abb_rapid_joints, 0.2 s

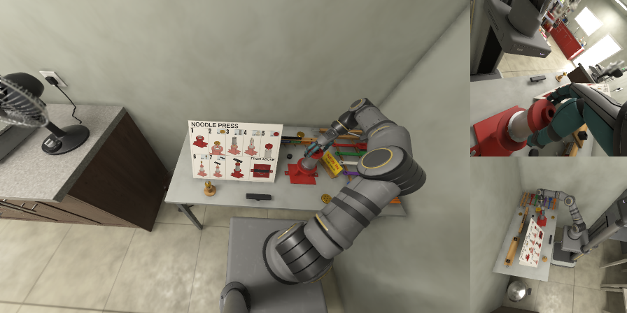R joints 54 50 40 66 -2 98 -130, 445 -171 196, 1 0 -100, -37 93 0, 68, tips 13 -1 105, 18 79 105, 3 79 106. Torso joints 574. Base. Head 3 54. Camera 13 161 737, 59 3 -81, 5 -100 0
MoveAbsJ [54.0,50.4,40.3,65.9,-2.4,97.5,-130.4], vmax, fine, tool0;
g_MoveTo 67.5;
Set_thumb [12.5,-0.9,104.7];
Set_index [18.0,79.0,105.4];
Set_middle [2.9,79.5,105.7];
Set_torso [574.4];
Set_base [0.0,0.0,0.0];
Set_head [2.9,54.1];

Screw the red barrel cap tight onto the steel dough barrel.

MoveAbsJ [46.4,55.2,41.0,57.4,-14.7,109.7,-148.5], vmax, fine, tool0;
g_MoveTo 68.1;
Set_thumb [12.4,-0.7,104.7];
Set_index [17.9,79.4,105.4];
Set_middle [2.9,80.0,105.7];
Set_head [2.8,54.0];
